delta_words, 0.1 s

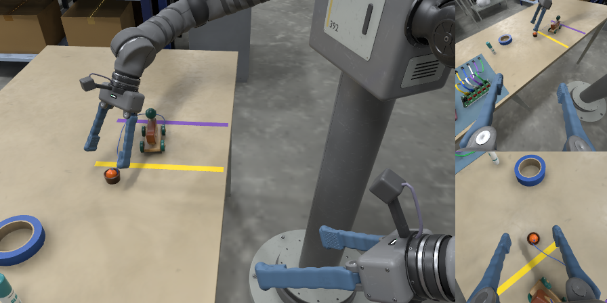R -282 570 677, -30 85 -44, -83 0 56, 97. L 101 433 301, -62 61 49, 74 25 63, 124. Camera 656, 0 64 77, 100 -1 0

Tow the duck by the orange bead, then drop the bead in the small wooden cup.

R right 10 up 53 away 15 tipaway 0 open 27
